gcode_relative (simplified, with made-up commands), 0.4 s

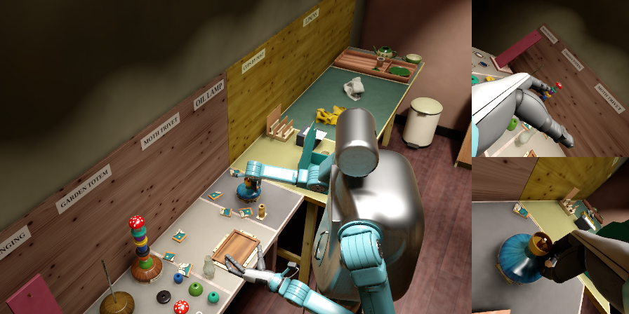R 417 -483 75, 0 0 -100, -15 -99 0, 12, tips 15 34 124, 24 59 126, 6 62 126. L 386 101 296, 51 -86 7, -86 -51 0, 96, tips 15 12 123, 21 -106 124, 4 -106 125. Base. Camera 237 1050 1458, 14 -78 -61, -99 -17 -1

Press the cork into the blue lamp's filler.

T1 G91 G1 X-0.7 Y0.4 Z-5.4 A0.0 B0.0 C0.0 S0.0
T1 M100 (thumb) -1.3 -11.1 3.8
T1 M100 (index) 1.9 6.6 1.9
T1 M100 (middle) 0.4 6.0 2.2
